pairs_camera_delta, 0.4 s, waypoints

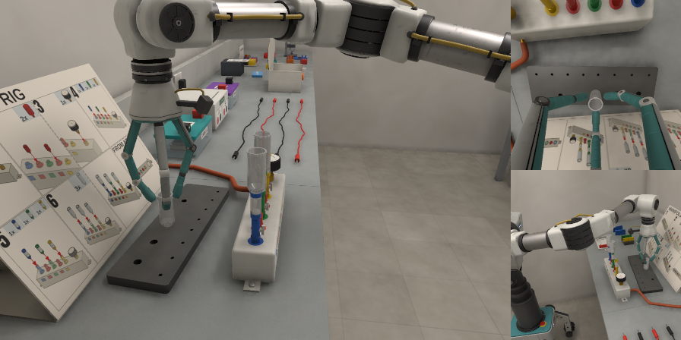R -158 47 668, -1 91 41, -68 30 -67, 35, tips 0 -23 200, 21 12 199, -20 12 199. Camera 393, 1 -91 -41

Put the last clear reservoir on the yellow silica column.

position x=+0 y=+6 z=+3 grip=+1 thumb thumb_x=+0 thumb_y=+0 thumb_z=+0 index index_x=+0 index_y=+0 index_z=+0 middle middle_x=+0 middle_y=+0 middle_z=+0
